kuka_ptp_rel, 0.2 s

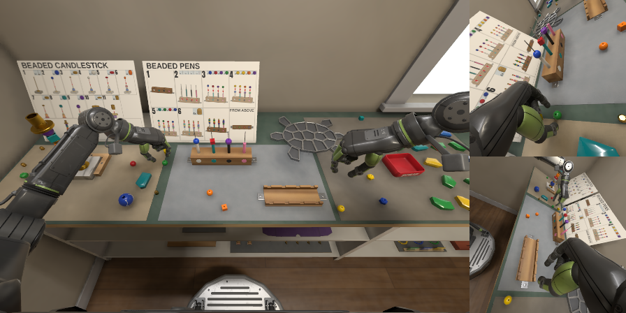R joints 117 81 -118 116 119 -58 -44, 380 -278 171, -2 1 -100, 34 94 0, 12, tips 15 28 124, 15 66 126, 6 44 74, -10 40 66, -21 39 59. L joints 41 44 -32 82 80 -74 -44, 531 266 47, 0 0 -100, -50 86 -1, 20, tips 15 -23 124, 15 -71 125, 6 -44 74, -10 -40 66, -21 -40 59. Torso joints 402. Base. Head 0 50. Camera 99 0 564, 64 0 -77, 0 -100 0

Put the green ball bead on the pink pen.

R: GRIP(11.9)
L: PTP_REL {A1 -0.38, A2 -0.15, A3 -0.06, A4 -0.35, A5 -0.10, A6 0.44, A7 -0.44}
L: GRIP(19.4)
